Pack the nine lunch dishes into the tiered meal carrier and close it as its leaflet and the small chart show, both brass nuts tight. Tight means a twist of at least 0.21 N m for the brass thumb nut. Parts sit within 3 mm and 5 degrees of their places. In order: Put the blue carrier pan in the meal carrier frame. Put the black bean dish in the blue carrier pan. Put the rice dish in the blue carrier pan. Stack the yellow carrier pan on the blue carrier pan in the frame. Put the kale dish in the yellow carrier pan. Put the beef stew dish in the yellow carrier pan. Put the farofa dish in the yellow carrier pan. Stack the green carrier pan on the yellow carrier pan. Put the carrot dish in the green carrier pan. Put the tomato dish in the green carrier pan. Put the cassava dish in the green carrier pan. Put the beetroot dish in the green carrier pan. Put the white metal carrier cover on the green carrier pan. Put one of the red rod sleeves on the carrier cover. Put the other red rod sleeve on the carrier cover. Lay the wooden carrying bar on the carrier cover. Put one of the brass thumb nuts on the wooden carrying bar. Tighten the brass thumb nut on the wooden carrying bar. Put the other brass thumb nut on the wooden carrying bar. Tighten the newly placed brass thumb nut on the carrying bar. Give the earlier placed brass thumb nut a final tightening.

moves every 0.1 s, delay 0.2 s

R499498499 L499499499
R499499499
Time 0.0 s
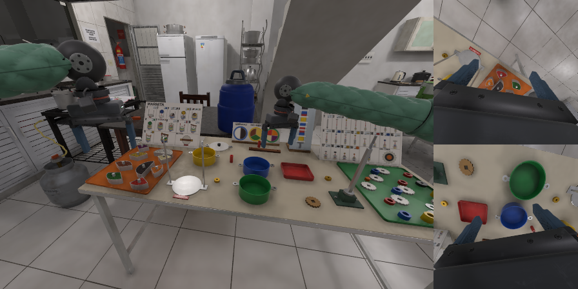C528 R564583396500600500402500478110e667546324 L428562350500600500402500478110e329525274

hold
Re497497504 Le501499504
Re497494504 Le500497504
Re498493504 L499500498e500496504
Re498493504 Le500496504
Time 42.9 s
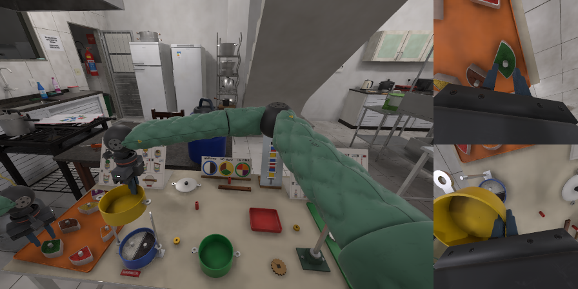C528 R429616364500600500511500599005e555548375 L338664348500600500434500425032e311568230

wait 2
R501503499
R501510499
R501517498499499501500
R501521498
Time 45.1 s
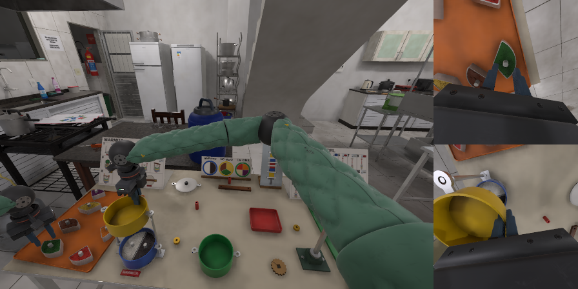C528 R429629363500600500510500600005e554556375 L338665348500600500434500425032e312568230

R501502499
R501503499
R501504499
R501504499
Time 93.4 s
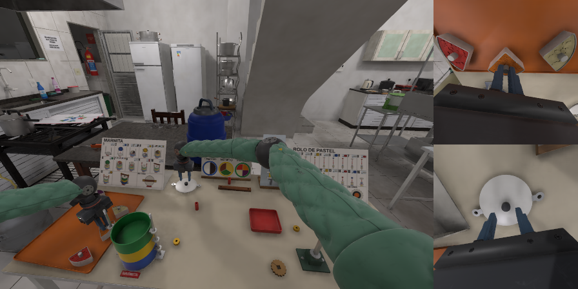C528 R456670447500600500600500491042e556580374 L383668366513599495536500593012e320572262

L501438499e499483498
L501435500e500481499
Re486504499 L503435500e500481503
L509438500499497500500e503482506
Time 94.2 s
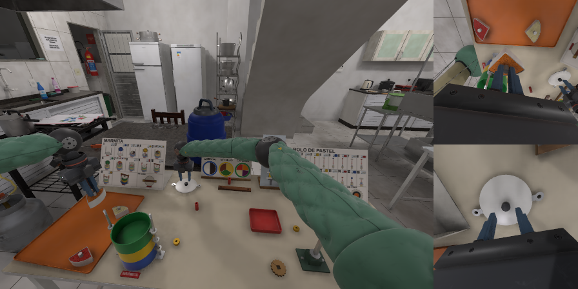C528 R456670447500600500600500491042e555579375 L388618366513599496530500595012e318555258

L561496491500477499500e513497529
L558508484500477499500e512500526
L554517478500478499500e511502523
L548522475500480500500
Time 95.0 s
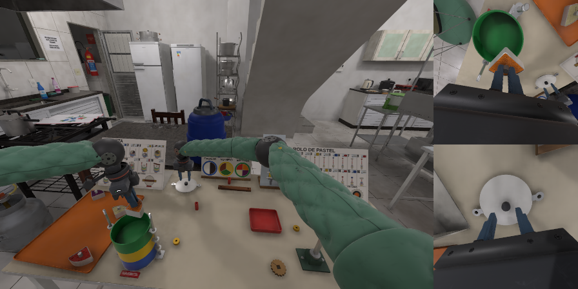C528 R455669447500600500600500491042e555578375 L432623354513599505468500595012e325550275

L502507498
hold
L502499499
hold
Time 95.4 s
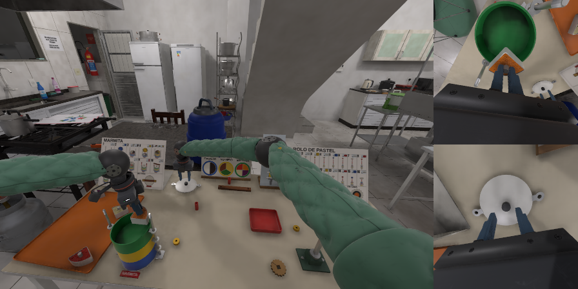C528 R455670447500600500600500491042e555578374 L434629353513599506458500591012e326554277

hold
hold
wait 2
L500503497
L499509496499500500500
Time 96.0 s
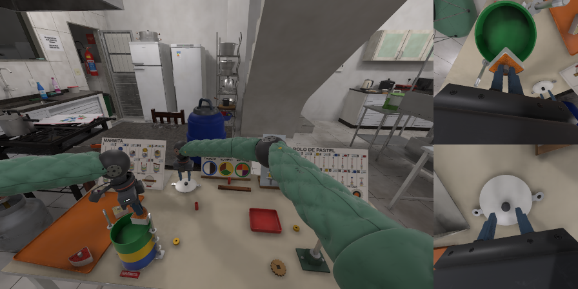C528 R455670447500600500600500491042e555578375 L434629353513599506458500591012e326554277

L500517497e503508506
L501523500
L502524500
L502521499
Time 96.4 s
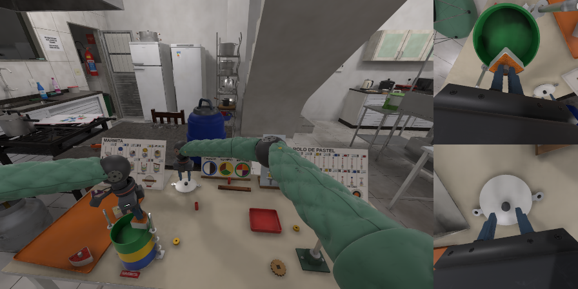C528 R455670447500600500600500491042e555578375 L434637352513599505458501591012e326557278

L501513499
L501506499
hold
L501499499500500500510
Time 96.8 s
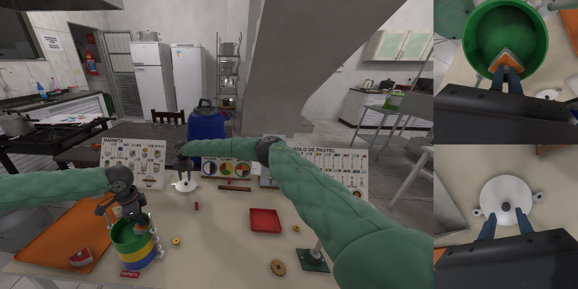C528 R455670447500600500600500491042e555578374 L434644352513599505458501591012e327560278

hold
hold
hold
hold
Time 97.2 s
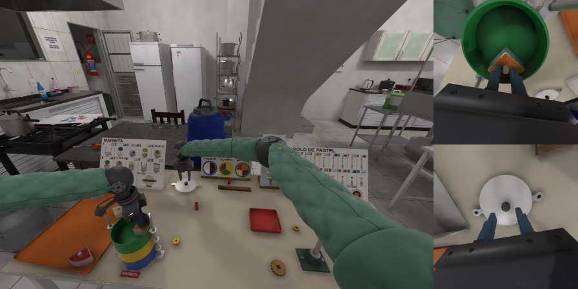C528 R455670447500600500600500491042e555578375 L434644352513599505458501591022e327560278

hold
L502492499
L502485499
L501478499e502492502
L500471499500501500500e501487500
L495461498500504501500e497484494
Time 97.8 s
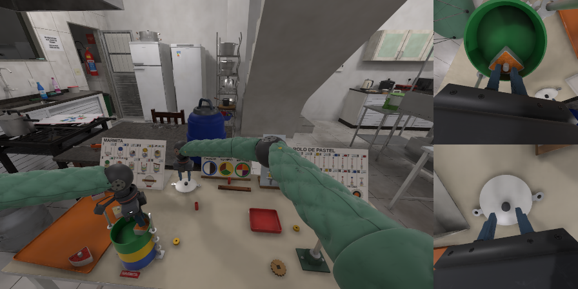C528 R455670447500600500600500491042e555578375 L434641352513599505458501591022e326559278

L488453496500509501510e495485488
L474455493500518502500e490488478
L460465490499526502500e487493470
L450476488499531503500e486499466
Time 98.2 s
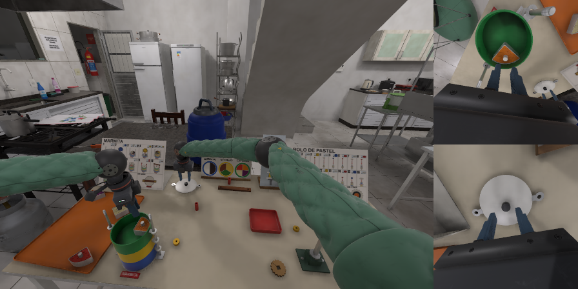C528 R455670447500600500600500491042e555579374 L431626352512599505465500594022e325552273

L445487487500535504500e486506465
L445501487500536504500e487509466
L446511488501535504500e490511469
L448521488501534503500e491515470
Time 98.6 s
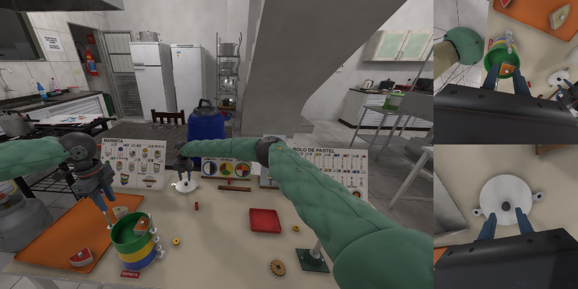C528 R455670447500600500600500491042e555579375 L409615347509600499510500599032e318551256

L452528489501531503500e492517473
L458536491502528503500e494518478
L464543492502526502500e496516483
L476547494502521502500e499514495
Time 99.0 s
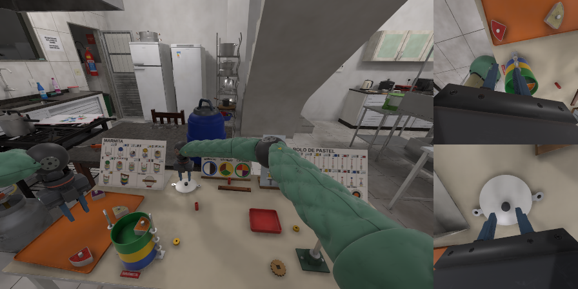C528 R456670447500600500600500491042e555579375 L386624342504600497557500582032e313557240

L484550496502517502500
L494548498501512501500
L498549498501508501500
L501538499501505501500
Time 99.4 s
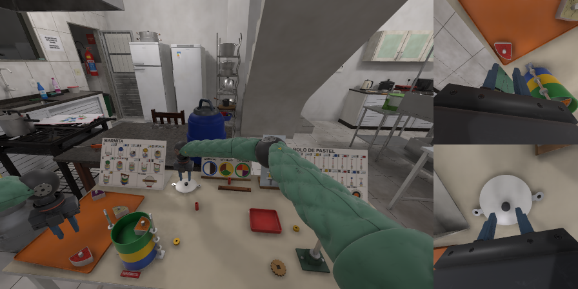C528 R456670447500600500600500491042e555579375 L374648340501600499583500556032e312565234

L502527499501504500500e502506513
L501515499
L501506499
hold
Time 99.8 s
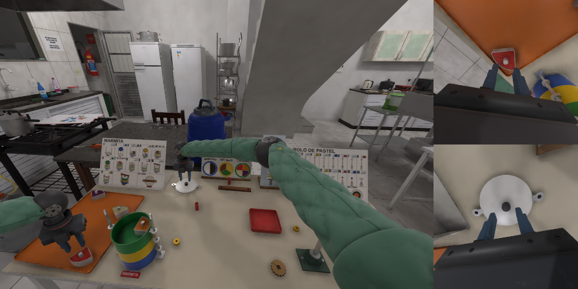C528 R456670447500600500600500491042e555579375 L374663340500600499587500550032e312568236

L501499499
L500498500500501500500
hold
L501498499
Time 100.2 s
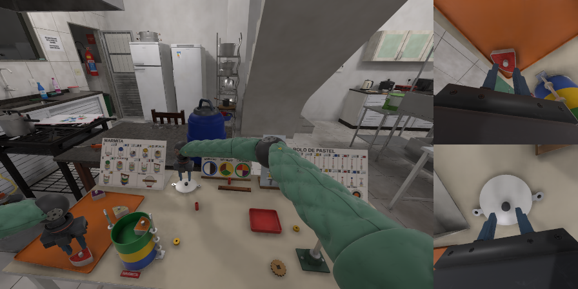C528 R456670447500600500600500491042e555579375 L373665340500600500587500550032e312568237

L502499499
L501504499
L501509499
L501514499
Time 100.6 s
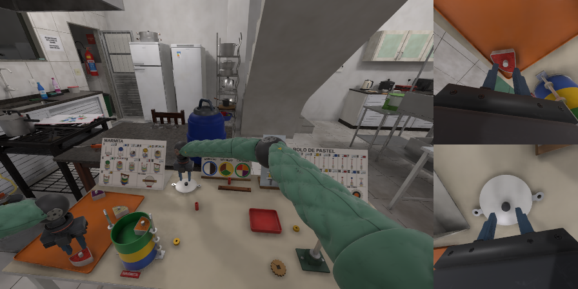C528 R456670447500600500600500491042e555579375 L373666340501600500587500549032e312568237

L501517499
L501512499
L501505499500500501468
hold
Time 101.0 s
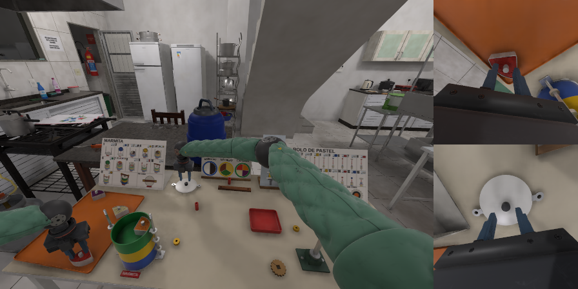C528 R456670447500600500600500491042e555579375 L373672340501600500587500549032e313570238

hold
hold
hold
hold
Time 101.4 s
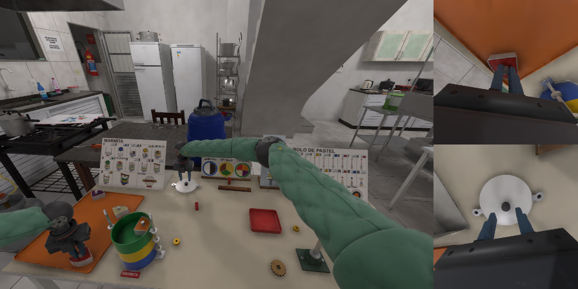C528 R456670447500600500600500491042e555579375 L373673340500600500587500549012e313571239

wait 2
L501491500500494500500
L502482500500487500500
L503467499500477500500
L504454500500467500500e499489498
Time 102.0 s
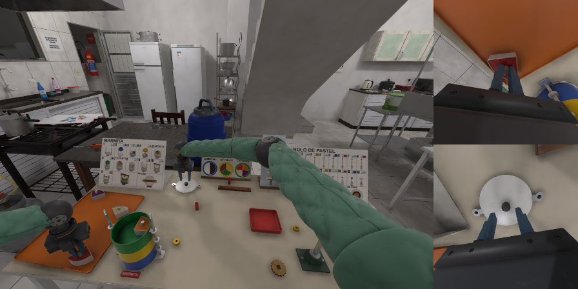C528 R456670447500600500600500491042e555579375 L373671340500600499584500555012e313570239

L506445501500459500500e499486500
L509443501500455500500e501487503
L512443503500454500500e501488506
L516444504500454500500e503487513
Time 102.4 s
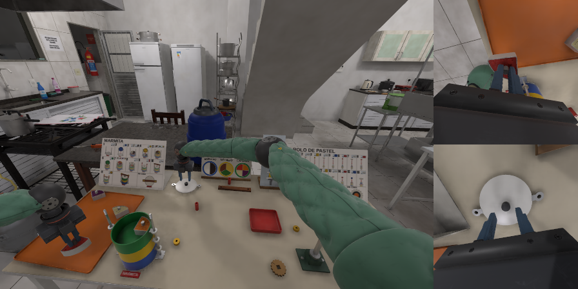C528 R456670447500600500600500491042e555579375 L375648340500600500536500593012e312565234

L520446505499453500500e504485518
L522449506499453500500e504485520
L524451507500453500500e505486522
L527453507500452500500e508483528
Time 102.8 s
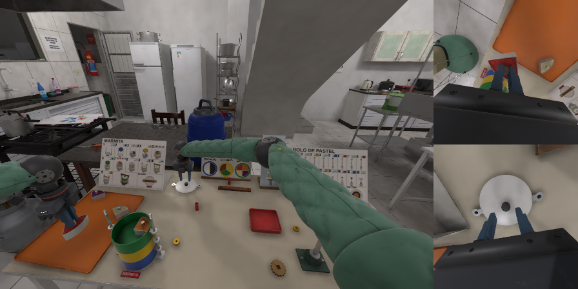C528 R456670447500600500600500491042e555578375 L382627342500600500475500597012e312559237

L528460506499453500500e508486529
L528464507500453500500e509485529
L527470507500453500500e509485527
L528474507500452500500e510486528
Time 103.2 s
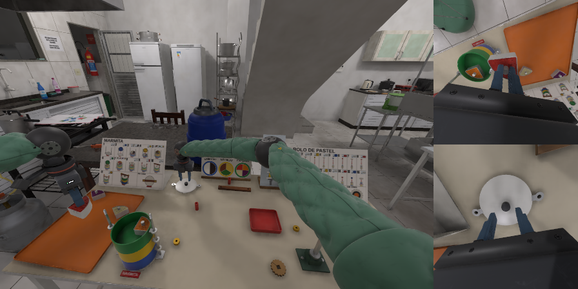C528 R456670447500600500600500491042e555579375 L393609346500600500417500556012e314552245

L528481507500453500500e511489529
L528485507500453500500e511489528
L527490506500454500500e511489526
L527494506500454500500e512489526
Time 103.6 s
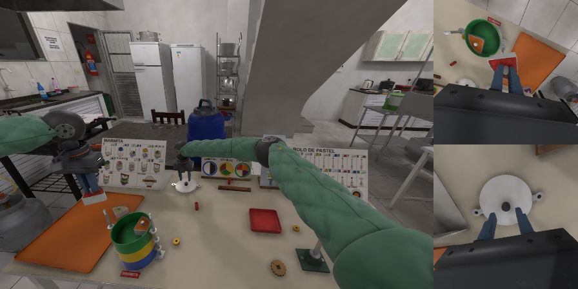C528 R456670447500600500600500491042e555579375 L405600349500600500401500486012e318545256

L526500506501456500500
L524508505501459500500
L519524504500467500500
L514538503500477500500e507511520
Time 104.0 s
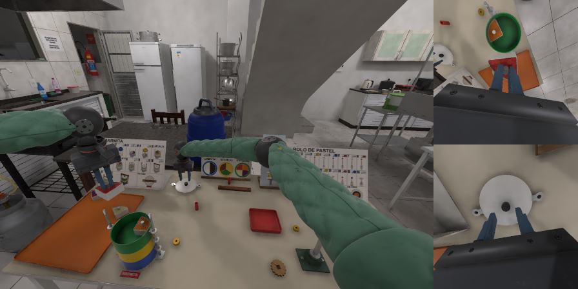C528 R455670447500600500600500491042e555579375 L416599352500600500432500427012e323540265

L508548501500488500500
L504551499501495500500
L501542498
L501531499e502514508
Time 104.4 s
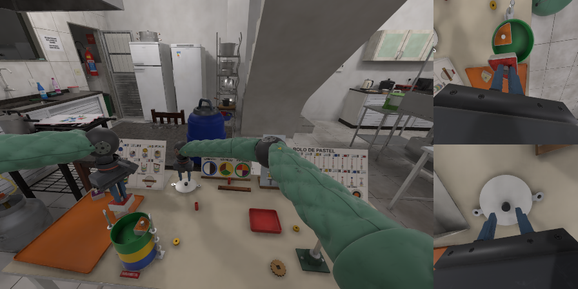C528 R455670447500600500600500491042e555579374 L420620353500600500457499410012e325546273

L502518499
L502508499
L501502499
hold
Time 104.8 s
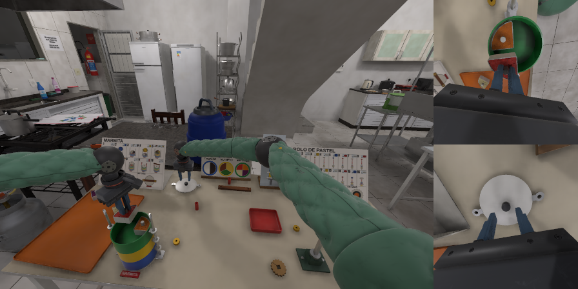C528 R456670447500600500600500491042e555578375 L421630353500600500457500410012e325550274

hold
hold
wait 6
L501503499500501500500
L502510499
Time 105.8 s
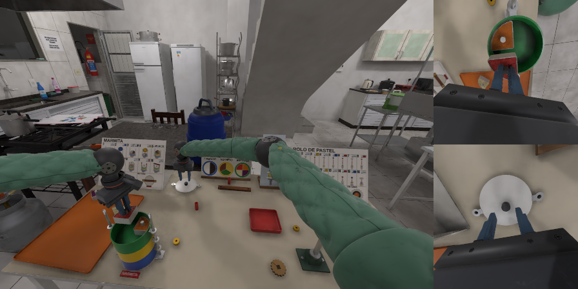C528 R455670447500600500600500491042e555578375 L420630353500600500457500410012e325550274

L501518500499501500500
L501523500
L501523499500500500500
L501519499
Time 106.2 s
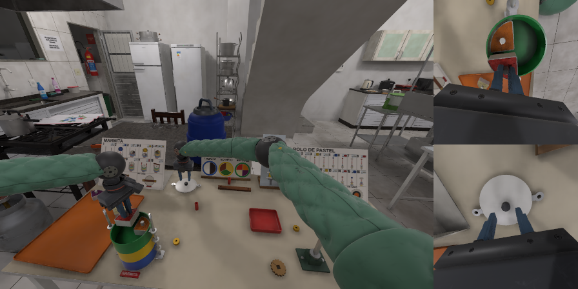C528 R455670447500600500600500491042e555578375 L420636354500600499456499410012e326554276

L501512499e502505506
L502506499e503504507
L502501499e502502505
L501500499500500500510e502503504
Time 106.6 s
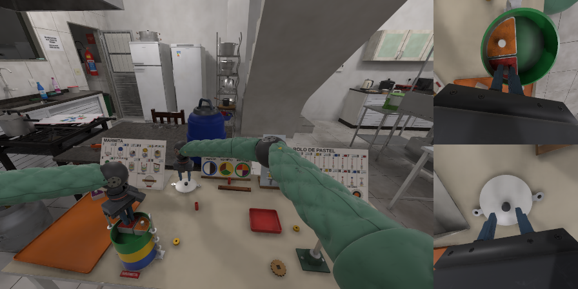C528 R456671447500600500600500491042e555579374 L420645353500600499456500410012e326557276

hold
hold
hold
hold
